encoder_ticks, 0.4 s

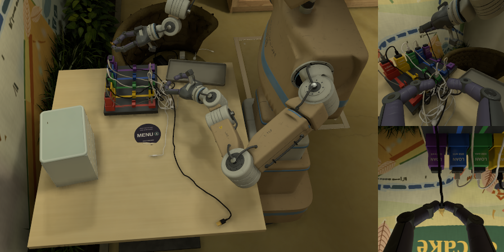R joints 103 17 -118 87 -32 -53 57, 664 -149 176, 93 2 -36, -1 100 3, 4, tips 0 -9 145, 0 11 145. L joints 63 36 -92 120 6 -38 155, 451 -3 134, 63 -72 -31, -75 -66 0, 18, tips 0 17 130, 0 -17 131. Torso joints 400. Base. Camera 429 899 1124, -3 -57 -82, -100 4 1
3216,2239,704,3038,1687,1447,2692,4,0,-9,145,0,11,145,2769,2459,1004,3411,2112,1617,3811,18,0,17,130,0,-17,131,400,0,0,2048

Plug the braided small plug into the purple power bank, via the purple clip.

3221,2242,713,3035,1682,1456,2691,0,0,25,122,0,-39,100,2768,2459,1004,3411,2113,1617,3810,18,0,18,130,0,-17,130,400,0,0,2048
